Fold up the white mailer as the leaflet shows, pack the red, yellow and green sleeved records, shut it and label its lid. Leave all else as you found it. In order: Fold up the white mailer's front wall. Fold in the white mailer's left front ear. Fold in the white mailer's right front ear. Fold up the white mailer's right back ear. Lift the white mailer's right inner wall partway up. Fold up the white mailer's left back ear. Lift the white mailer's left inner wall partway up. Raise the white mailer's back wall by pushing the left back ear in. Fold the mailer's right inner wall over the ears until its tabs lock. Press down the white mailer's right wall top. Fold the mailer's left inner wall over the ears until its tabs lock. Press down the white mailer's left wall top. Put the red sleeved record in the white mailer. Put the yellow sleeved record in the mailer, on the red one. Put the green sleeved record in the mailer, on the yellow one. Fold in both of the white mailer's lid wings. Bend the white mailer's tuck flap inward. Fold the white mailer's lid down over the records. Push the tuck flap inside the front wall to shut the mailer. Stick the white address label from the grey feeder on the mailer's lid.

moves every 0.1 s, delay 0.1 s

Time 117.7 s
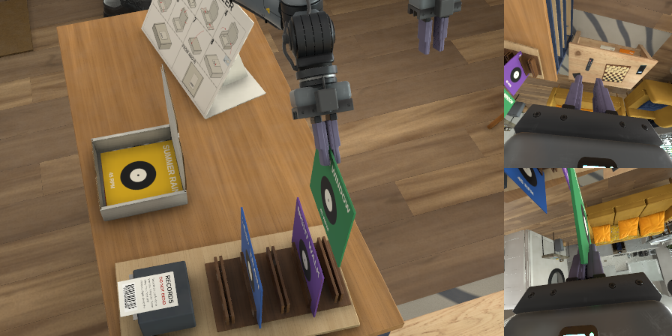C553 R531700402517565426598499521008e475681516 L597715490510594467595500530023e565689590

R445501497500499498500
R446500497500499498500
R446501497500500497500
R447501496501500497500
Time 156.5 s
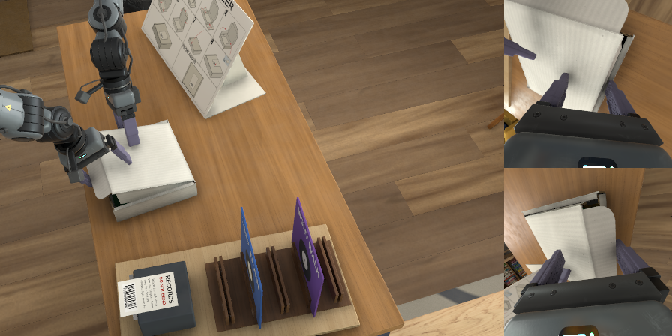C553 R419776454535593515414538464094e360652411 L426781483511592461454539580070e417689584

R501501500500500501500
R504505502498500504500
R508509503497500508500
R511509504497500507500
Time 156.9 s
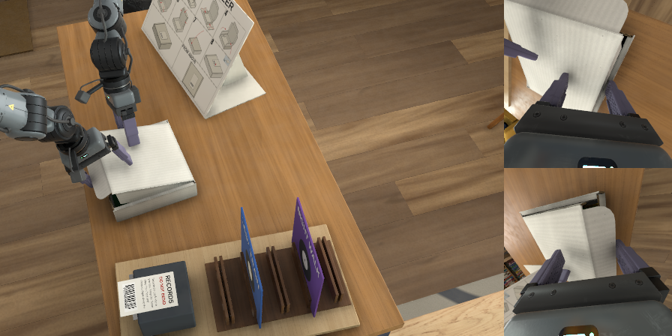C553 R419777454532594513413534464094e362652412 L426781483511592461454539580070e417689584

R512506505498500505500
R513503506498500504500
R516503508499501504500
R513503509
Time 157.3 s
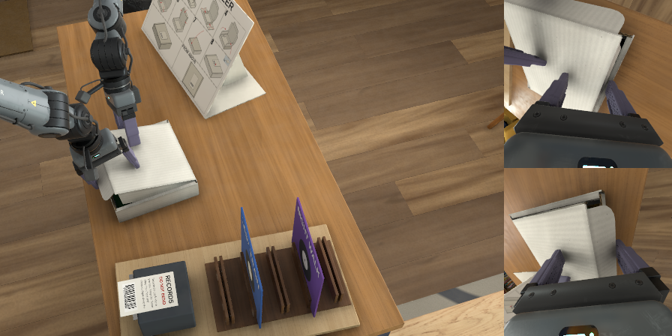C553 R422780454524597510412526461094e369655414 L426781482512591460453540579071e417689584

R508503509
R503502507500501503500
hold
hold
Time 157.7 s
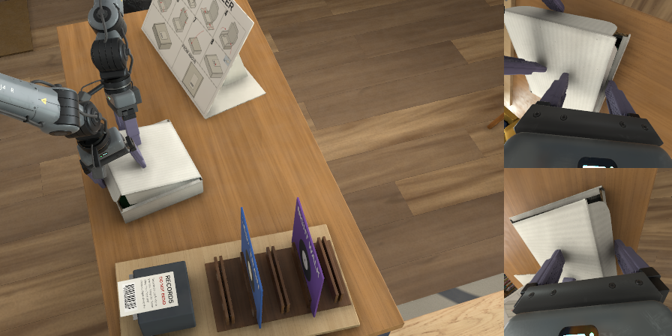C553 R425780455523597508411524462094e371656416 L426781482512591460454541579070e418689584

hold
R501502506502501499500 L498512502
R501501506504500496500 L498514502
R502501505503500497500
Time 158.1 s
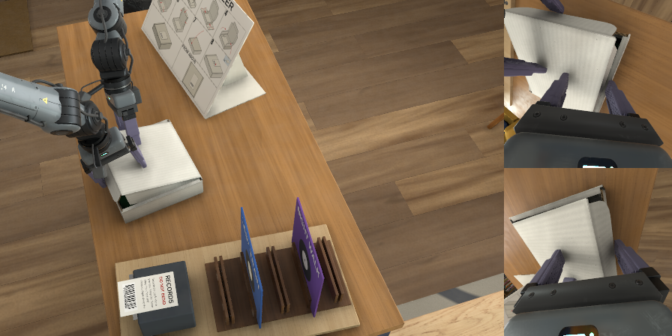C553 R426780456524597509411525462094e371656416 L426781482512591460454540579070e418689584

R504501504 L498514502
R505501506501501499500
R505500506
R503500505
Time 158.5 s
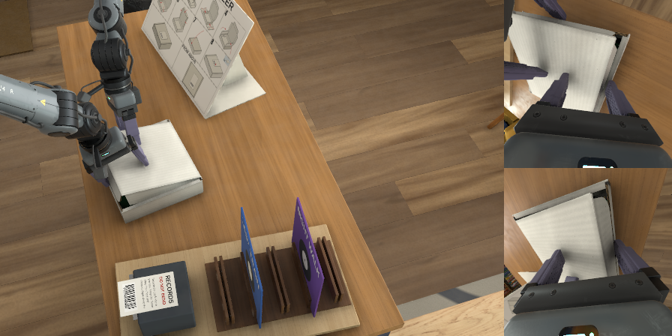C553 R427781457527596511412529463094e371657416 L426781482512591461454540579070e418689583

hold
hold
R501502503498500506500
R502504503496500511500
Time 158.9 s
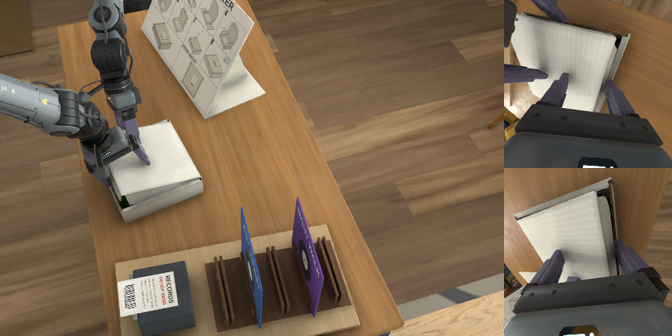C553 R428781457527596511412529463094e371657417 L426781482512591461454540579070e418689583

R503505503495500512500
R502508501494501512500e528505517
R501509500495501511500
R500508499496500509500
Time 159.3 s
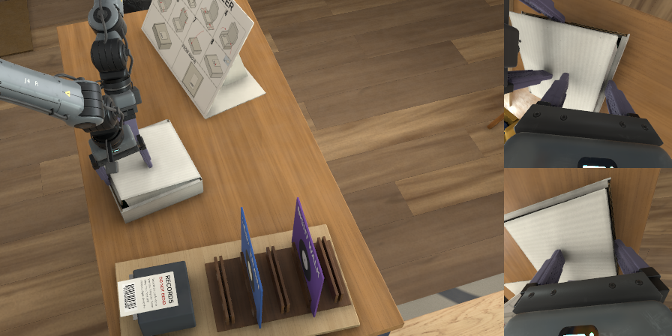C553 R428783458511599503409512461094e380658421 L426781482512591461454540580069e418689583

R498507499497500506500
R498507499498500505500
hold
R498505499498501504500
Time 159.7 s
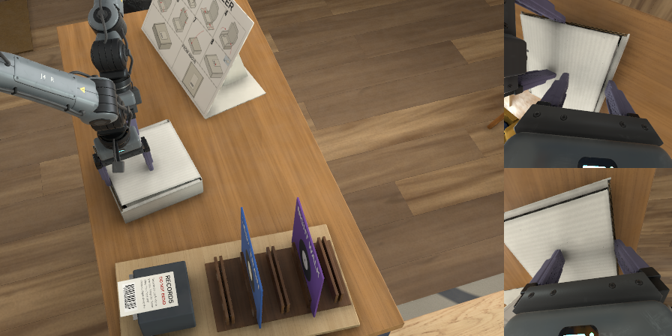C553 R428784458505600501408505461094e384659424 L426781482512592462454539580069e418688583

hold
hold
R498492495499497504500
R499482493499494505500
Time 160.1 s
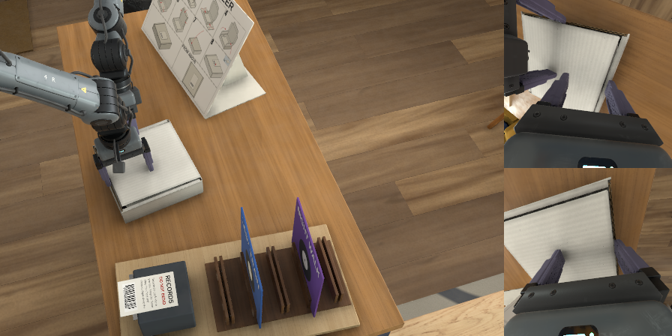C553 R428784458504600501408504460094e384659425 L426781482512592461454540580069e418689583

R509485499499496504500
R516498507
R513509508500500500500
R504516503501500499500
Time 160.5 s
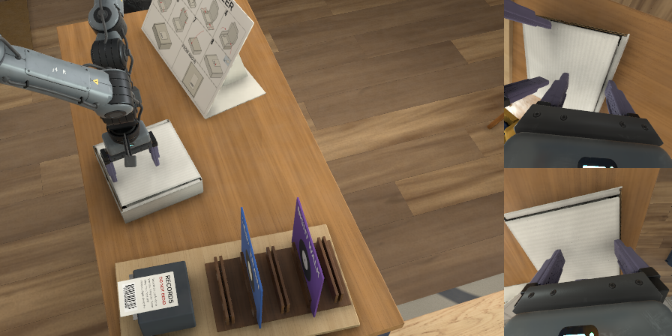C553 R433780458501600501411501455094e389657425 L426781482512591461454540580069e418689583

R499518500
R499515499500500499500
R500510500
R498502499500500501500 L499500500500500500500
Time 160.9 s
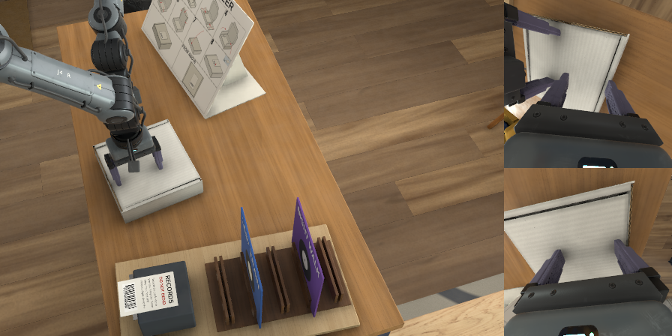C553 R434785458502600501411502455094e390660428 L426781482512591461454540580069e418688583

hold
hold
hold
hold
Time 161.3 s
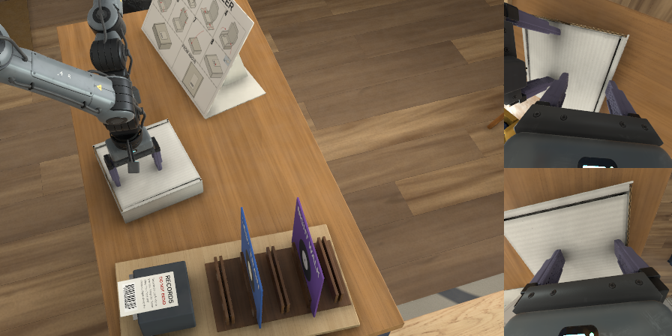C553 R433785458501600502411502455094e390660429 L426781482512592462454539580071e417689583

R502478500500502494460 L501478500500505497460
R503455500501504488460 L501456500501510495460e513499520
R503445498502505486460 L500447499501511494460e517498519
R504446500502505486500 L501447500502511494500e518498514
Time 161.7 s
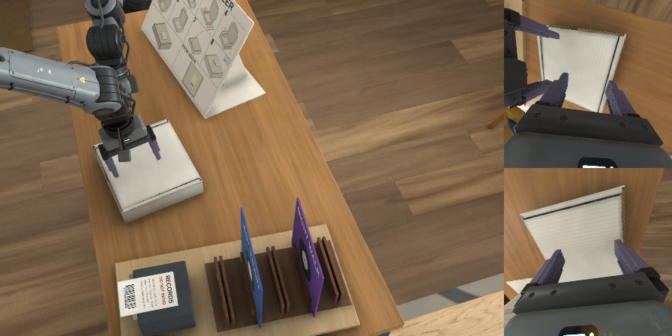C553 R434770458515599502410515460094e380652416 L426765482513591461466541585066e422688590

R504446501502505486500 L500447501502512494460e519498510
R504445501503504486500 L501448500502513493460
R504445498503505485500 L502452500502514493463
R503448495502505485500 L503457500503515492500
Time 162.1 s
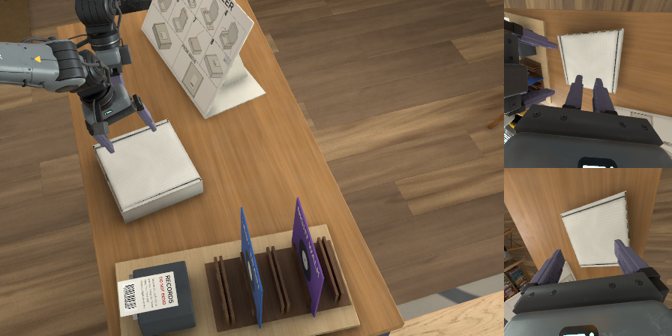C553 R435748459533594504412533466094e369644408 L427745482515591461484541590015e428687593

R502454488502505484460 L505467501503515491500
R501460481503506482460 L507475500503515491500
R499470473503506482469 L507483500503516492500
R498478466503506482500 L507488500502516492500
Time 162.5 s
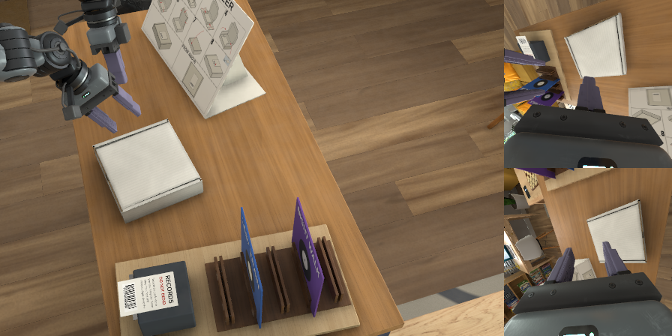C553 R436729452555583503420554475054e351634402 L429731482517590461511538592000e435686593

R498486460503506482500 L509493501502516492500
R496492456502506482500e475490502 L510496501502516491500
R494495454502506482500 L509499501503516491500
R495496453502506482500 L510500500503515492500
